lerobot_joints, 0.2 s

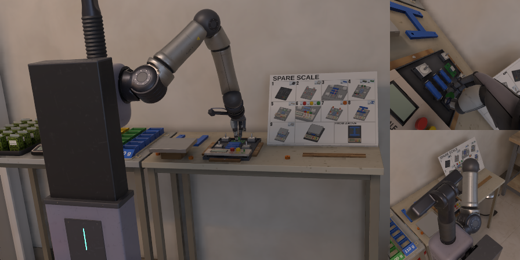R joints 145 33 -28 118 -55 22 15, 421 -357 62, 1 0 -100, 100 0 1, 8, tips 13 28 104, 21 49 105, 6 50 105, -8 36 47. Torso joints 766. Base. Camera -1246 -754 550, 92 31 -25, 30 -95 -8
{"j1.pos": 144.6, "j2.pos": 32.6, "j3.pos": -28.2, "j4.pos": 118.2, "j5.pos": -55.2, "j6.pos": 22.1, "j7.pos": 14.5, "grip.pos": 10, "thumb_x.pos": 13.4, "thumb_y.pos": 28.5, "thumb_z.pos": 103.7, "index_x.pos": 20.6, "index_y.pos": 48.7, "index_z.pos": 105.2, "middle_x.pos": 5.5, "middle_y.pos": 50.1, "middle_z.pos": 104.6, "ring_x.pos": -8.1, "ring_y.pos": 35.5, "ring_z.pos": 47.4, "t1.pos": 766.4, "forward.pos": 0.0, "left.pos": 0.0, "turn_left.pos": 0.0}

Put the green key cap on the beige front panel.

{"j1.pos": 150.4, "j2.pos": 38.6, "j3.pos": -38.2, "j4.pos": 120.7, "j5.pos": -64.1, "j6.pos": 24.5, "j7.pos": 13.4, "grip.pos": 0, "thumb_x.pos": 14.7, "thumb_y.pos": 37.6, "thumb_z.pos": 100.7, "index_x.pos": 19.2, "index_y.pos": 42.8, "index_z.pos": 103.3, "middle_x.pos": 5.3, "middle_y.pos": 45.5, "middle_z.pos": 102.5, "ring_x.pos": -8.1, "ring_y.pos": 35.5, "ring_z.pos": 47.3, "t1.pos": 766.3, "forward.pos": 0.0, "left.pos": -0.1, "turn_left.pos": 0.0}
